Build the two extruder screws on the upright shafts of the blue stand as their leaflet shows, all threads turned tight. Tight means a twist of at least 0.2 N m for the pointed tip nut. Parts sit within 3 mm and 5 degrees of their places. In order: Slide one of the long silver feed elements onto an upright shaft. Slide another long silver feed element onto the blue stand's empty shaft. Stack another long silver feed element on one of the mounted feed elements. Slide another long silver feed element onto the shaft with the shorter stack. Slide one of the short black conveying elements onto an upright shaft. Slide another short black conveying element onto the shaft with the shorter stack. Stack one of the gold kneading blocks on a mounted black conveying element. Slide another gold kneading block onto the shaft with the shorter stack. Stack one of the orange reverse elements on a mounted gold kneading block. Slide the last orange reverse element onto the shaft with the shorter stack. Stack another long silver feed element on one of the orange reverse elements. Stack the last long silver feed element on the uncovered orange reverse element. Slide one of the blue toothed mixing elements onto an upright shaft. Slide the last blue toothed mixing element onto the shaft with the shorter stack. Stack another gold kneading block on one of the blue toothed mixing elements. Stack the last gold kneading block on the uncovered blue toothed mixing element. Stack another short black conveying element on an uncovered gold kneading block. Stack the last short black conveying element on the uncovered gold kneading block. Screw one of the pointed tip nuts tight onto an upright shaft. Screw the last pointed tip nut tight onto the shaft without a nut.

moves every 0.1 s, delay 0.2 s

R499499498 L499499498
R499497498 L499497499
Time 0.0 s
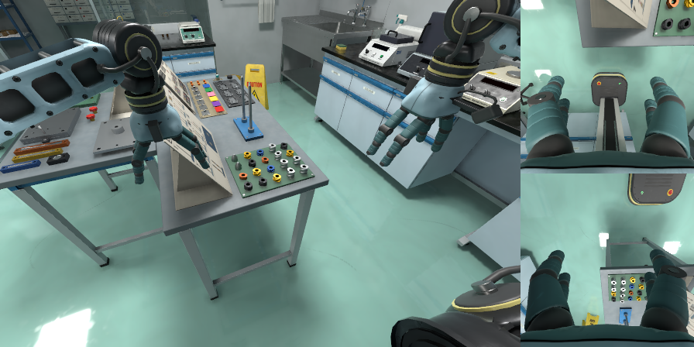C543 R574567341500600500406500465112t519434631i519566631m481566631r481434631e614529278 L454577339500600500594500534111t519566631i519434631m481434631r481566631e414534275 E480543

R500492498e499492501 L499492499e501493501
R500485499e500485501 L500485498e501485501
R500477499e500477501 L500477498e501478501
R499471498e499472501 L499471498e502474501
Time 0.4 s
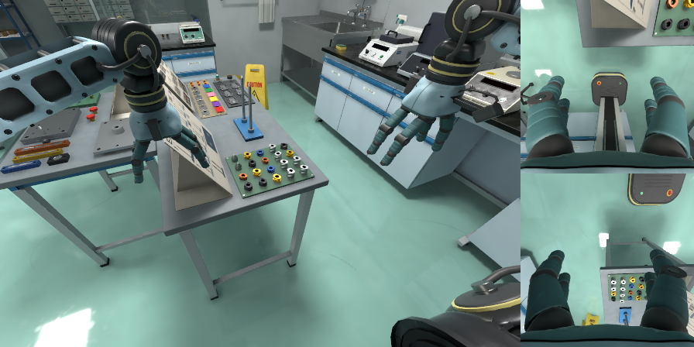C543 R574566341500600500406500466112t519434631i519566631m481566631r481434631e614530278 L454577339500600500594500534111t519566631i519434631m481434631r481566631e414535275 E480543

R499467498e498470501 L499468499e503472501
R499469498e498471501 L499470498e502473501
R500472498e499473501 L499472498e502474501
R500474498e499474501 L499474498e501475501
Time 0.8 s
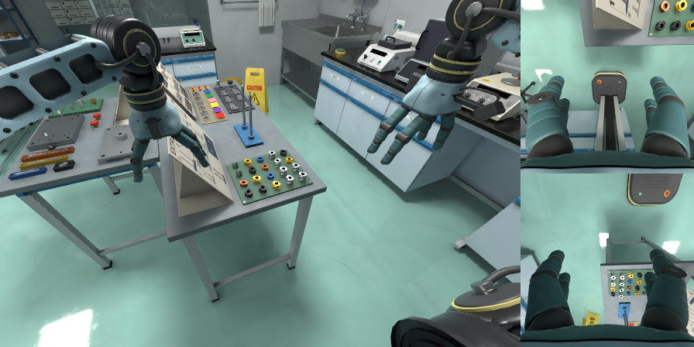C543 R574565341500600500406500466112t519434631i519566631m481566631r481434631e613530278 L454576340500600500594500534111t519566631i519434631m481434631r481566631e415535275 E480543

R500474499e499474501 L500474499e501475501
R499474499e499474501 L500475499e501475501
R499474498e499474501 L499474498e501475501
R499475498e500475501 L499475498e501476500
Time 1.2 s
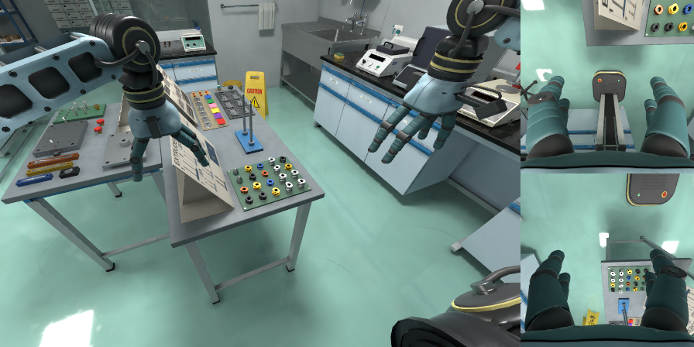C543 R574565341500600500406500466112t519434631i519566631m481566631r481434631e613529278 L454576339500600500594500534111t519566631i519434631m481434631r481566631e415535275 E480543

R499477498e500476501 L499477498e500476501
R500481498e501478501 L499481498e500478501
R500488498e501485501 L499488498e500485501
hold
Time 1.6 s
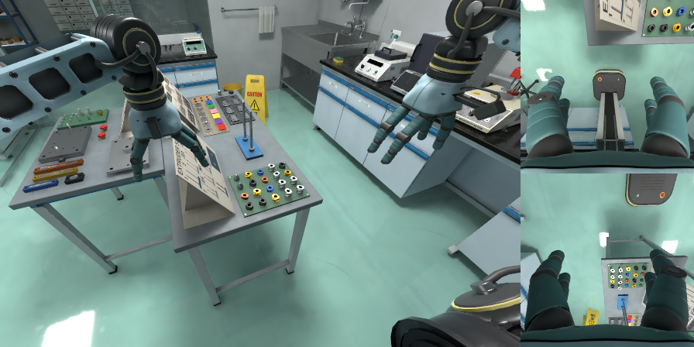C543 R574566341500600500406500465112t519434631i519566631m481566631r481434631e613530278 L454576339500600500594500534111t519566631i519434631m481434631r481566631e415535275 E480543

hold
L500499499
hold
R499498498
hold
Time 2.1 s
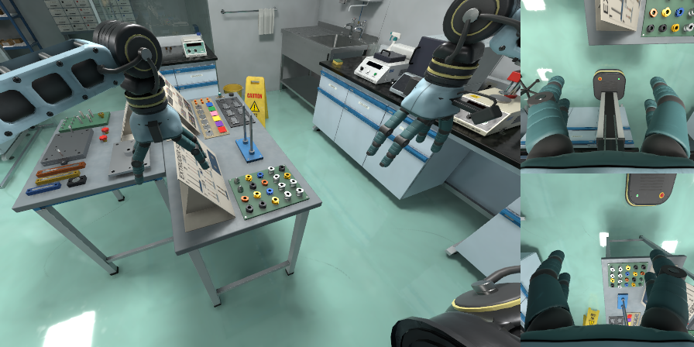C543 R574567341500600500406500465112t519434631i519566631m481566631r481434631e614529278 L454577339500600500594500534111t519566631i519434631m481434631r481566631e414535274 E480543

B501498500
B503493500
B506485500
B509477499
B512469499
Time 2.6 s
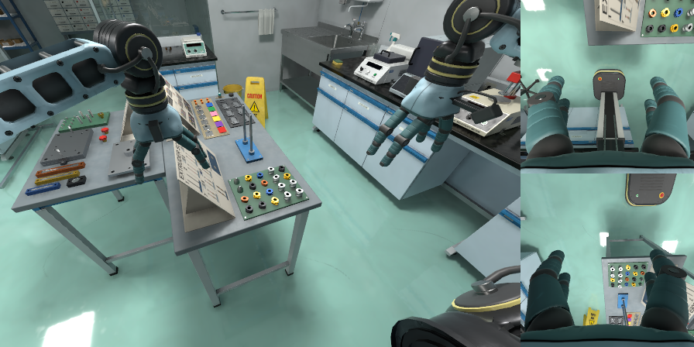C543 R574567341500600500406500465112t519434631i519566631m481566631r481434631e615529279 L454577340500600500594500534111t519566631i519434631m481434631r481566631e415535275 E480543

B515463499
B518457499
B520452499
B521448499
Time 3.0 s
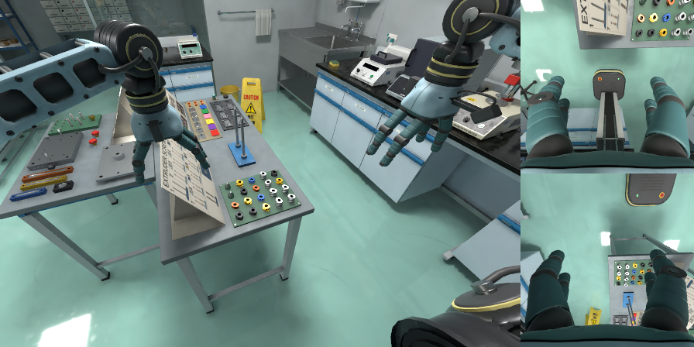C543 R574567341500600500406500466112t519434631i519566631m481566631r481434631e614529278 L454577340500600500594500534111t519566631i519434631m481434631r481566631e415535275 E480543

B522444499
B524442498
B524441498
B524441498
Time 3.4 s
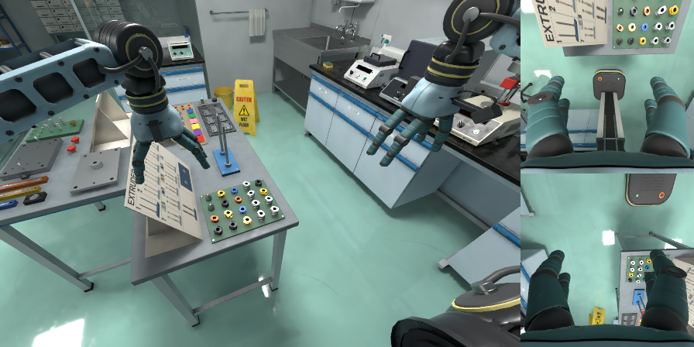C543 R574567341500600500406500466112t519434631i519566631m481566631r481434631e614529278 L454577340500600500594500534111t519566631i519434631m481434631r481566631e415534275 E480543

R499499498 B523442499
B523445499
B521448499
B519452499
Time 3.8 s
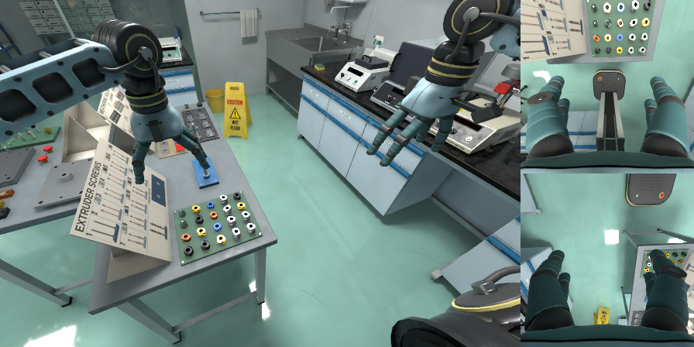C543 R574567341500600500406500465112t519434631i519566631m481566631r481434631e613529277 L454577339500600500594500534111t519566631i519434631m481434631r481566631e414534274 E480543

B517457499
B515463499
B513470499
B510477499
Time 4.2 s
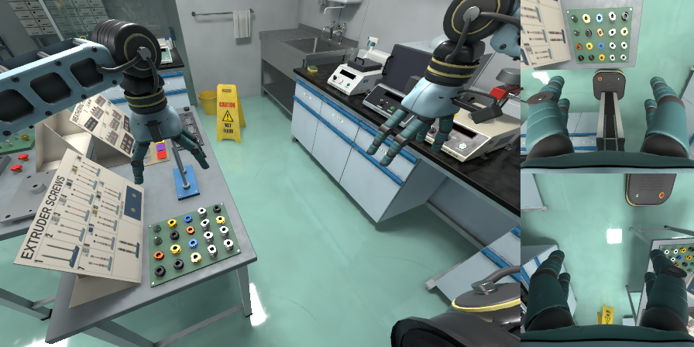C543 R574567341500600500406500465112t519434631i519566631m481566631r481434631e613529277 L453577339500600500594500534111t519566631i519434631m481434631r481566631e413534274 E480543

B506485500
B503493500
B501497501
B501497503
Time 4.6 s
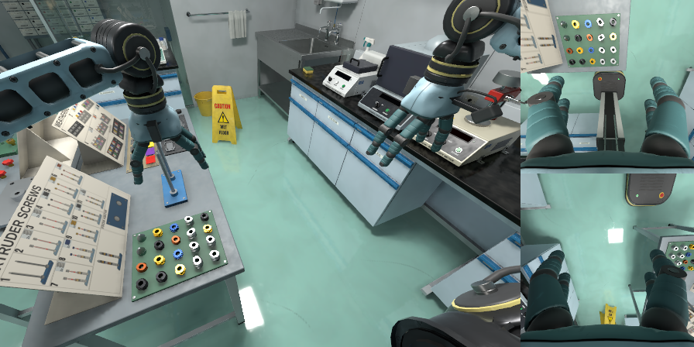C544 R574567341500600499406500465112t519434631i519566631m481566631r481434631e613529277 L453577339500600499594501534111t519566631i519434631m481434631r481566631e413534273 E480543

B502494506
B504489509
B506485512
B507483515
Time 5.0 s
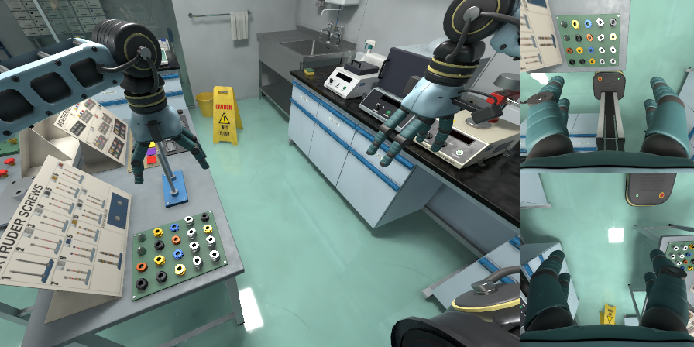C543 R574566341500600500406500465112t519434631i519566631m481566631r481434631e615529279 L454577340500600500594500534111t519566631i519434631m481434631r481566631e415535275 E480543

B508480518
B510476521
B511473524
B512470526
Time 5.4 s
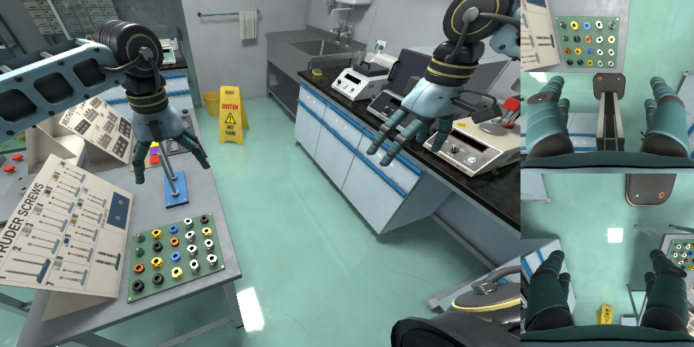C543 R574567341500600500406500466112t519434631i519566631m481566631r481434631e614529278 L454577340500600500594500534111t519566631i519434631m481434631r481566631e414534275 E480543

B513467528
B515464531
B516462533
B517459536
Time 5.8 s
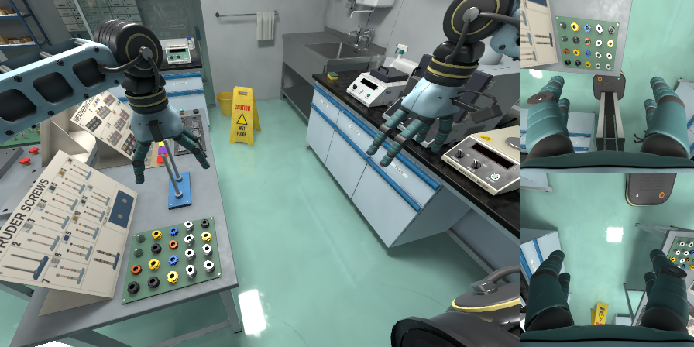C543 R574567341500600500406500466112t519434631i519566631m481566631r481434631e614529278 L454577340500600500594500534111t519566631i519434631m481434631r481566631e415535275 E480543

B518457538
B520454540
B521452542
B521450544
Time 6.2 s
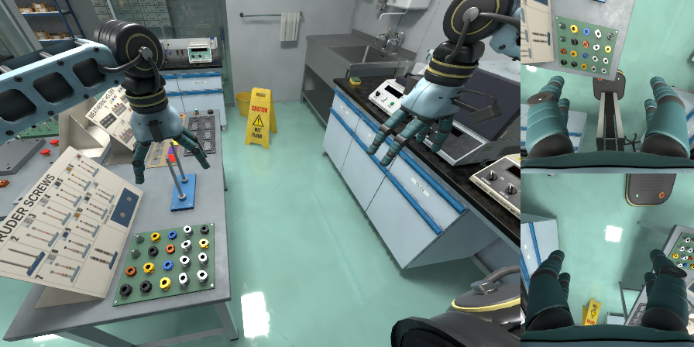C543 R574567341500600500406500466112t519434631i519566631m481566631r481434631e614529278 L454577340500600500594500534111t519566631i519434631m481434631r481566631e415535275 E480543

B522448546
B523446547
B524444548
B525443550
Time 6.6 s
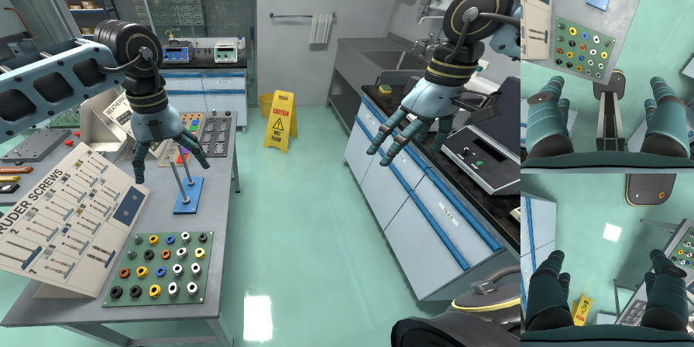C543 R574567341500600500406500466112t519434631i519566631m481566631r481434631e614529278 L454577340500600500594500534111t519566631i519434631m481434631r481566631e414535275 E480543

B526442552
B526441552
B526439553
B527439554
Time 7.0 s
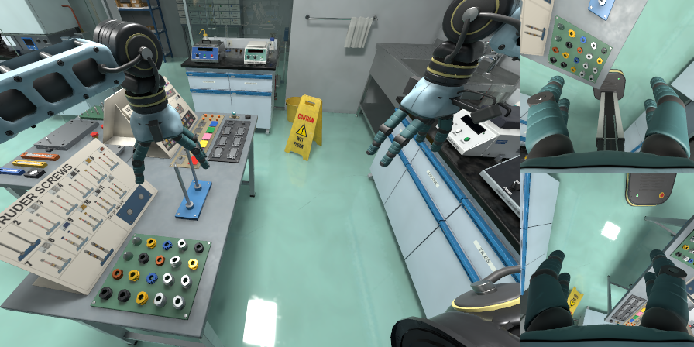C543 R574567341500600500406500465112t519434631i519566631m481566631r481434631e613529278 L454577340500600500594500534111t519566631i519434631m481434631r481566631e414535275 E480543

B527438555
B527438555
B527437555
B528437555
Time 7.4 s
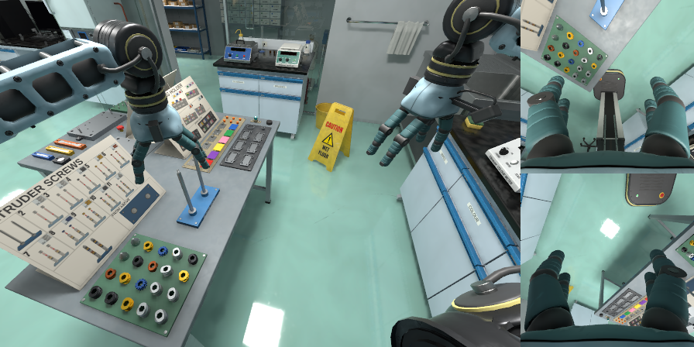C543 R574567341500600500406500465112t519434631i519566631m481566631r481434631e613529278 L454577340500600500594500534111t519566631i519434631m481434631r481566631e414535275 E480543

B528437555
B527438555
B527438554
B527438554
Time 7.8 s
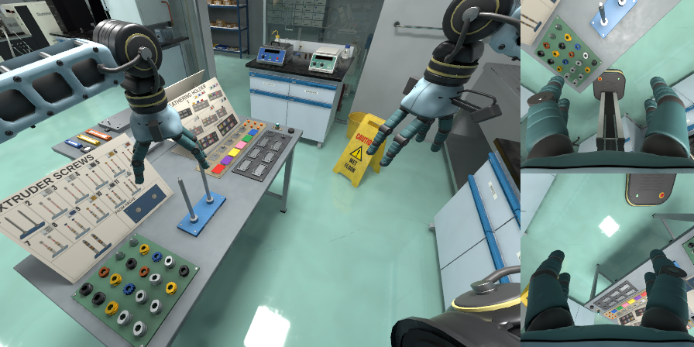C543 R574567341500600500406500465112t519434631i519566631m481566631r481434631e613529278 L453577340500600500594500534111t519566631i519434631m481434631r481566631e414535275 E480543

B527439553
B526441552
B525442552
B525443551
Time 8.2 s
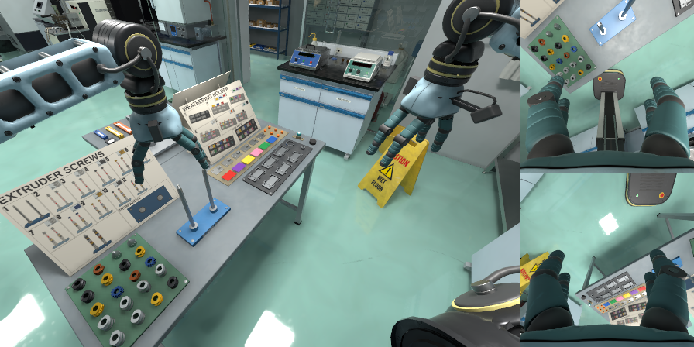C543 R574567341500600500406500465112t519434631i519566631m481566631r481434631e613529278 L453577340500600500594500534111t519566631i519434631m481434631r481566631e414535275 E480543

B524444549
B523445547
B523447546
B522449545
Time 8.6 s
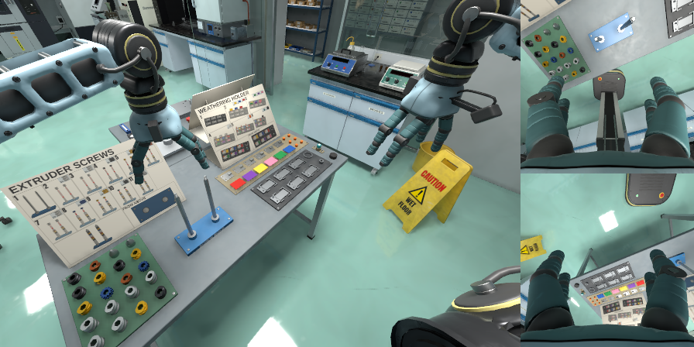C543 R574567341500600500406500465112t519434631i519566631m481566631r481434631e613529278 L453577339500600500594500534111t519566631i519434631m481434631r481566631e414534275 E480543

B521452543
B520454540
B518456538
B517458537
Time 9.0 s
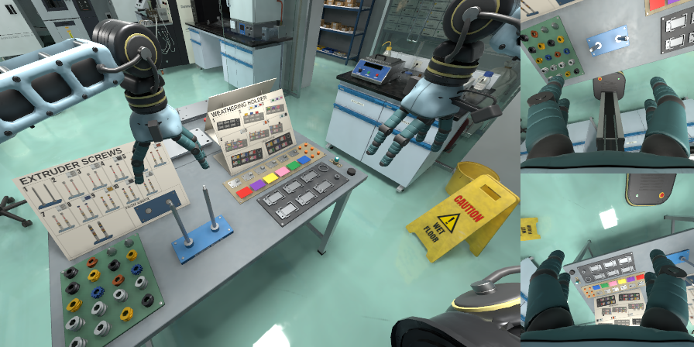C543 R574567341500600500406500465112t519434631i519566631m481566631r481434631e613529278 L453577339500600500594500534111t519566631i519434631m481434631r481566631e414534274 E480543

B516461534
B515464531
B514466529
B513469527
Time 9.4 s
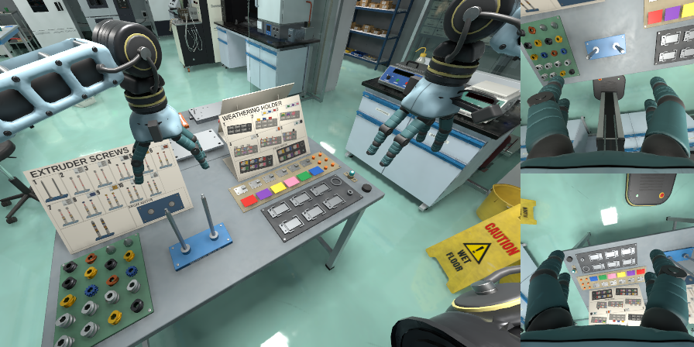C543 R574567341500600500406500465112t519434631i519566631m481566631r481434631e613529278 L453577339500600500594500534111t519566631i519434631m481434631r481566631e414534274 E480543

B511473524
B510476521
B509478519
B507481516
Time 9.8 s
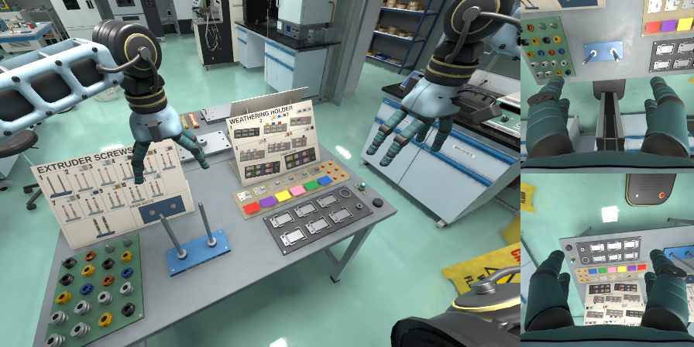C543 R574567341500600499406500465112t519434631i519566631m481566631r481434631e613529277 L453577339500600500594500534111t519566631i519434631m481434631r481566631e414534274 E480543

B506485513
B504489510
B503492507
B502495504
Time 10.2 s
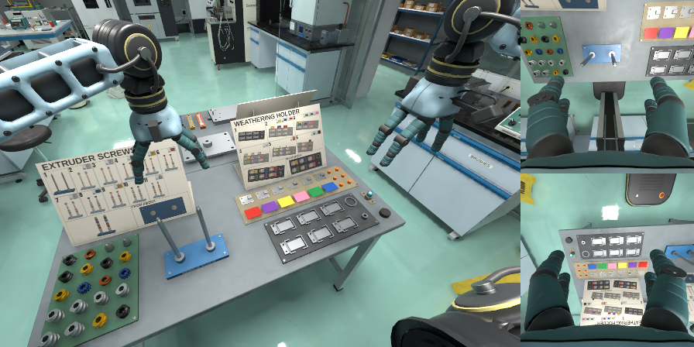C543 R574567341500600500406500465112t519434631i519566631m481566631r481434631e613529277 L453577339500600500594500534111t519566631i519434631m481434631r481566631e414534274 E480543

hold
hold
hold
E512501
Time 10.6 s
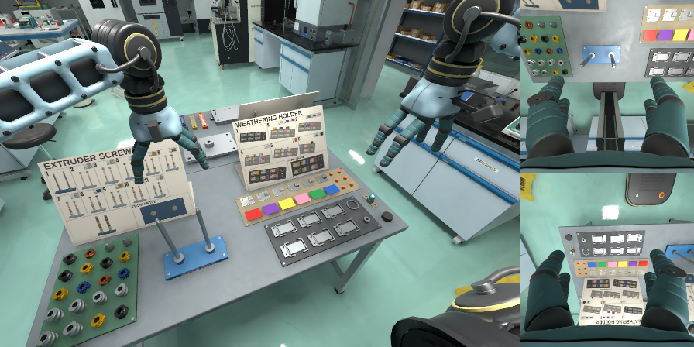C543 R574567341500600500406500465112t519434631i519566631m481566631r481434631e614529278 L453577339500600500594500534111t519566631i519434631m481434631r481566631e414534274 E480543

E539503
E572505
E600507
E614507
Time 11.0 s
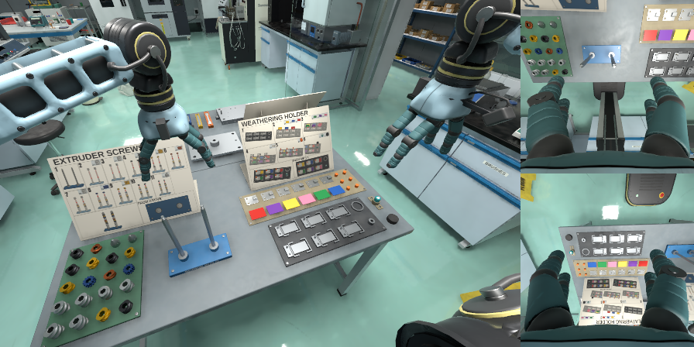C544 R580567337500600500404500471112t519434631i519566631m481566631r481434631e616529272 L459577342500600500596500529111t519566631i519434631m481434631r481566631e417534279 E483543

E609507
E585506
hold
hold
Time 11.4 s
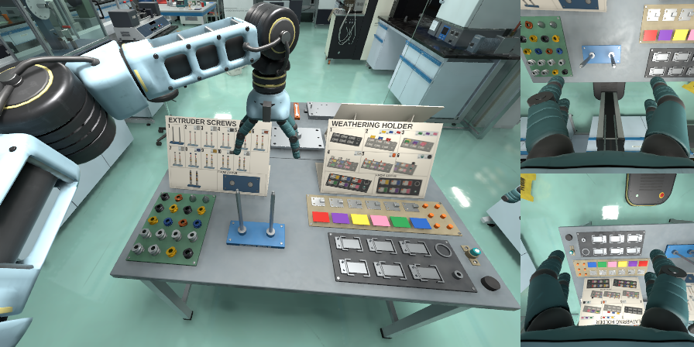C545 R617566292500600500401500515112t519434631i519566631m481566631r481434631e621529218 L511577349500600500599500485111t519566631i519434631m481434631r481566631e445534312 E509545

hold
hold
hold
hold
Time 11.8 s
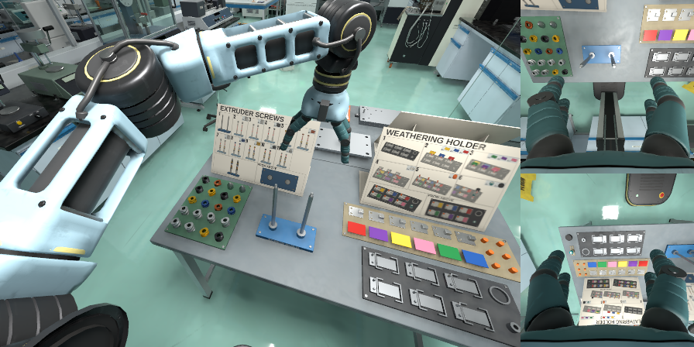C546 R626566272500600500405500532112t519434631i519566631m481566631r481434631e617528198 L531576346500600500595500468111t519566631i519434631m481434631r481566631e460534320 E519546

hold
B502501501
B509509502
B518520505
B525527507
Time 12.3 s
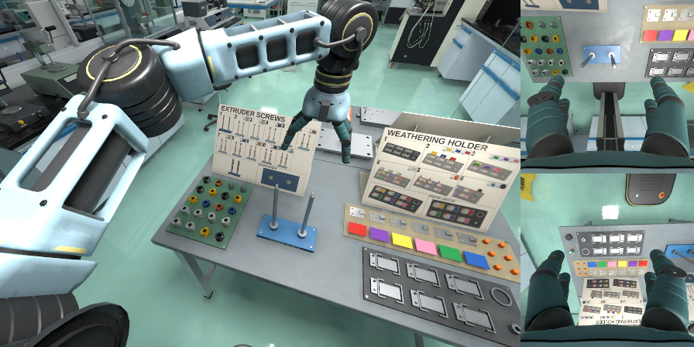C546 R626566272500600500405500532112t519434631i519566631m481566631r481434631e617528197 L531576346500600500595501468111t519566631i519434631m481434631r481566631e460534320 E519546

B526528507
B520522505
B510510502
hold
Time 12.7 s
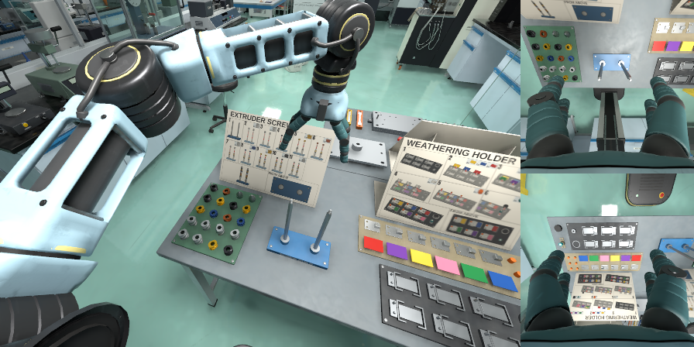C546 R626566272500600499405500532112t519434631i519566631m481566631r481434631e618528194 L531577346500600499595500468111t519566631i519434631m481434631r481566631e461534317 E519546

hold
hold
hold
hold
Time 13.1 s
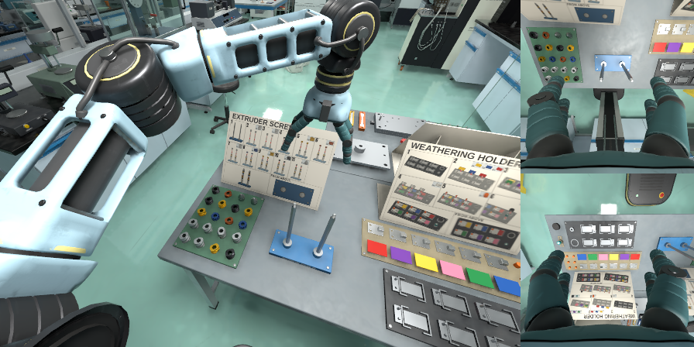C546 R626566271499600501405499532112t519434631i519566631m481566631r481434631e616529198 L531576345499600501595501468111t519566631i519434631m481434631r481566631e458533321 E519546

hold
hold
hold
hold
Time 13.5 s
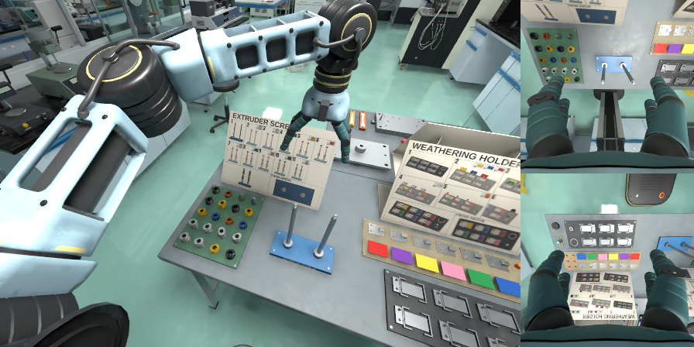C546 R626566271500600499405500532112t519434631i519566631m481566631r481434631e617528196 L531577346500600499595500468111t519566631i519434631m481434631r481566631e460534319 E519546

hold
hold
hold
L500501497499500499500
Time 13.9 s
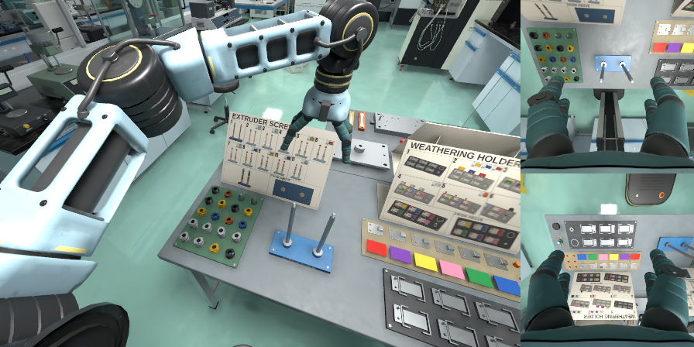C546 R626566272500600500405500532112t519434631i519566631m481566631r481434631e617528198 L531576346500600500595500468111t519566631i519434631m481434631r481566631e460534320 E519546

L504504491497500498500
L508509484493499495500
L513515477488498492500
L516518470482497489500e499527508
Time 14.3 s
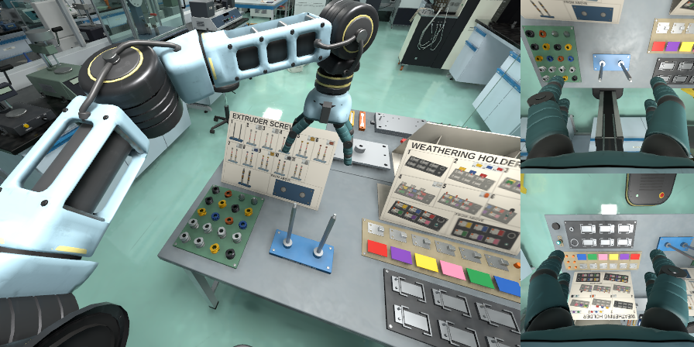C546 R626566271500600500405500532112t519434631i519566631m481566631r481434631e617528197 L532577344501600498595498468111t519566631i519434631m481434631r481566631e460534320 E519546

L520519462477495487500e497534508
L522516454472493485500e495541508
L523510449467491484500e492546506
L522502447462489483500e491551504
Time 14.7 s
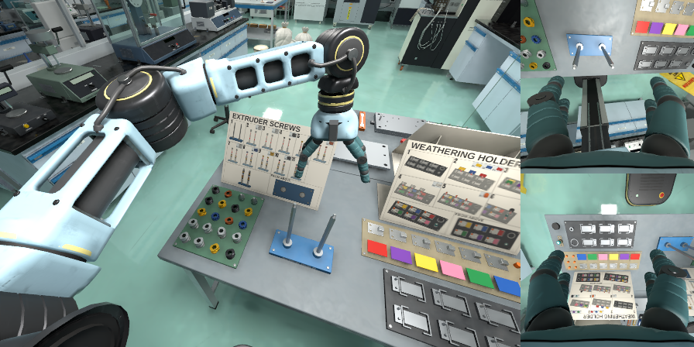C546 R626566271500600500405500532112t519434631i519566631m481566631r481434631e617528197 L540584332515596475594479475111t519566631i519434631m481434631r481566631e459542322 E519546

L519492448456486483500e489556501
L515482454451483483500e485563496
L511472463447481484500e483567490
L508463476443479485500e481568483
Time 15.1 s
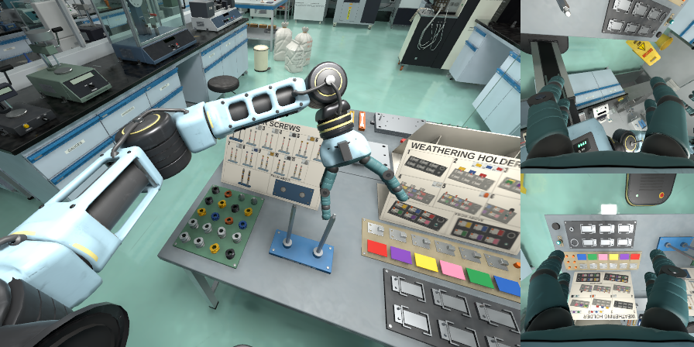C546 R626566271500600500405500532112t519434631i519566631m481566631r481434631e617528197 L548584312539569439589455506111t519566631i519434631m481434631r481566631e456559324 E519546

L506456490439477485500e481569475
L503453508435474485500e480569467
L498456528430471486500e480568458
L490466550426470488500e480564450
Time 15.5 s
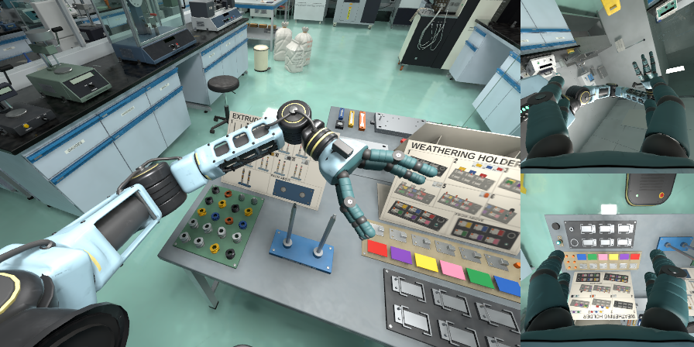C546 R626566271500600500405500532112t519434631i519566631m481566631r481434631e617528197 L553568304567508426571463560111t519566631i519434631m481434631r481566631e449583319 E519546

L478483569423469490500e479559442
L463507581421470492500e478553435
L449534585420470493500
L435559580420471493500
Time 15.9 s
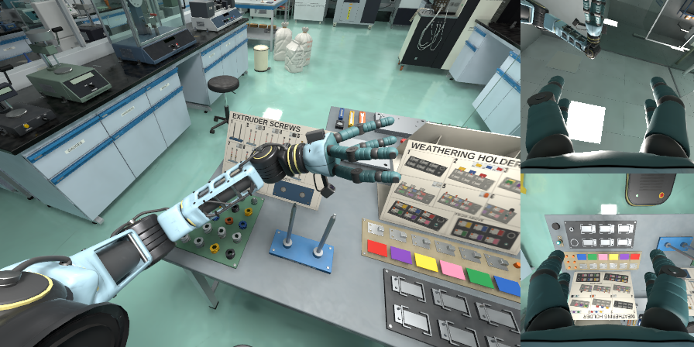C546 R626566271500600500405500532112t519434631i519566631m481566631r481434631e617528197 L550556324584450479539529587111t519566631i519434631m481434631r481566631e441606304 E519546

L423581568421472492500
L411597554421472490500
L397606539421471487500
L385608523421469482500
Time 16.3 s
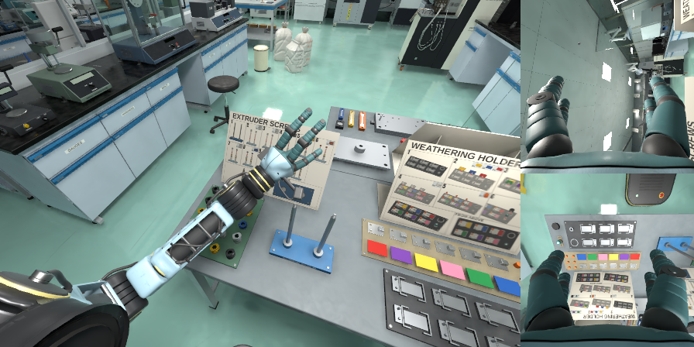C546 R626566272500600500405500532112t519434631i519566631m481566631r481434631e617528198 L526578354574463557521592532111t519566631i519434631m481434631r481566631e430619279 E519546

L382599504426469478500
L391583487434471476500e489493447
L406563474444474476500e494492456
L423546466453477477500e497492463
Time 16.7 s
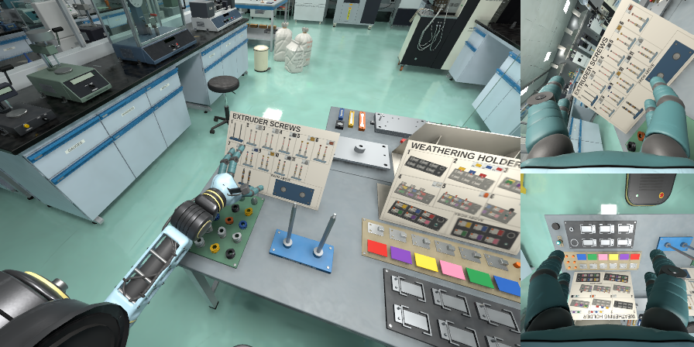C546 R626566272500600500405500532112t519434631i519566631m481566631r481434631e617528198 L485617363545524586545577455111t519566631i519434631m481434631r481566631e421620254 E519546

L438533462461481480500e497491469
L450523462468484483500
L461515465474487487500
L471509470479490490500
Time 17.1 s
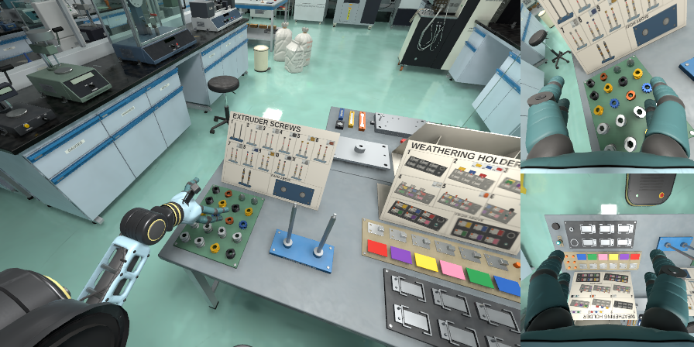C546 R626566272500600500405500532112t519434631i519566631m481566631r481434631e617528198 L458634350536559572575528440111t519566631i519434631m481434631r481566631e418616240 E519546

L480505476484493492500
L487503483490496495500
L493501491495498497500
hold
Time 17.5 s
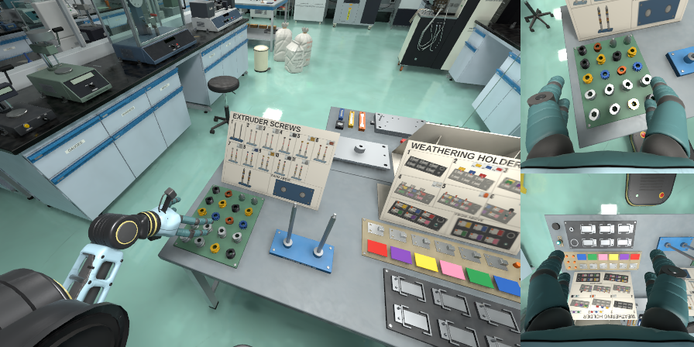C546 R626566272500600500405500532112t519434631i519566631m481566631r481434631e617528198 L448637340537571560584503445111t519566631i519434631m481434631r481566631e417613233 E519546

hold
hold
L492506504499499501500t500493500i500507500m500507500r500493500
L485513509498499502500t500488500i500512500m500512500r500488500
L476522515497498502500t500489500i500512500m500512500r500489500
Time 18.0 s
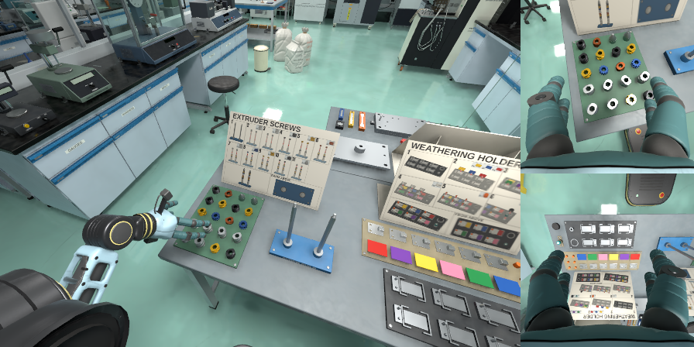C546 R626566272500600500405500532112t519434631i519566631m481566631r481434631e617528198 L447638339538572559584500446111t519566631i519434631m481434631r481566631e416612232 E519546

L471526518496497502500t500489500i500511500m500511500r500489500
L473526516496497502500t500489500i500511500m500511500r500489500
L480521512497498502500t500489500i500511500m500511500r500489500
L488514507t500489500i500511500m500511500r500489500
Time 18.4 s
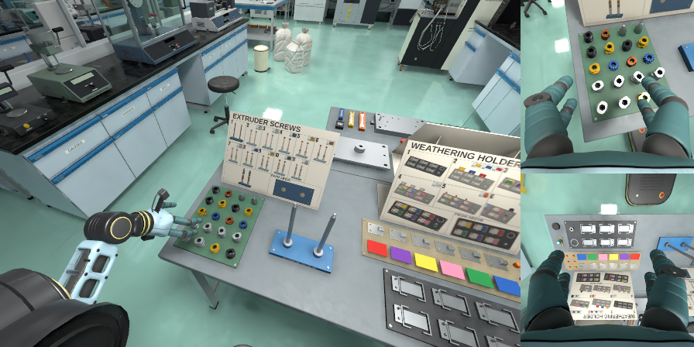C546 R626566272500600500405500532112t519434631i519566631m481566631r481434631e617528198 L440645343535575557585500448089t519552631i519447631m481447631r481553631e414613237 E519546

L494507503t500489500i500511500m500511500r500489500
L498503500t500489500i500511500m500511500r500489500
Lt500489500i500511500m500511500r500489500
Lt500495500i500510500m500510500r500489500
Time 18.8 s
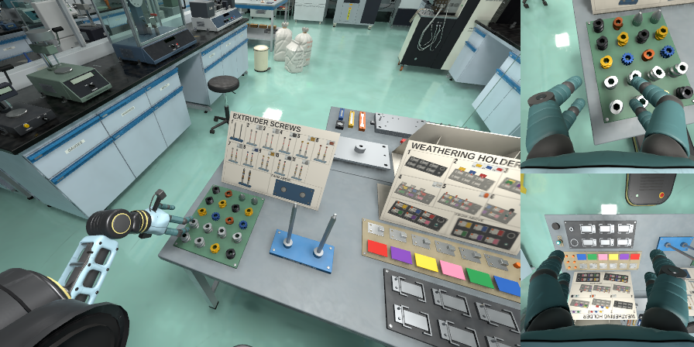C546 R626566272500600500405500532112t519434631i519566631m481566631r481434631e618528198 L435651347533577555586499449062t519538631i519460631m481460631r481540632e413614240 E519546

Lt500495500i500505500m500505500r500495500
Lt500496499i500504499m500504499r500496499
Lt500489498i500513497m500513497r500487497
Lt500499500i500502500m500502500r500498500
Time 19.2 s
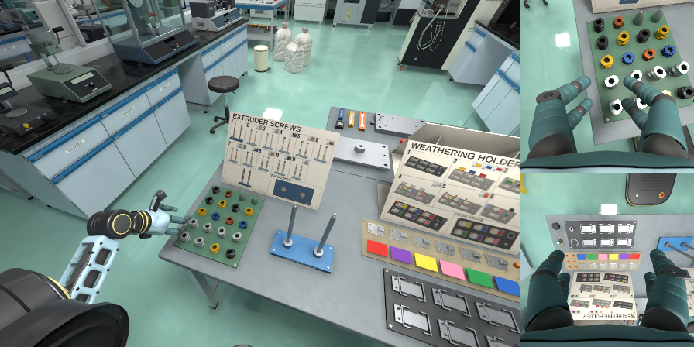C546 R626566272500600500405500532112t519434631i519566631m481566631r481434631e617528198 L435651347533577555586500449041t519529632i519471632m481471632r481529632e414614240 E519546

Lt500503500
Lt500505501i500496501m500496501
hold
Lr500501500
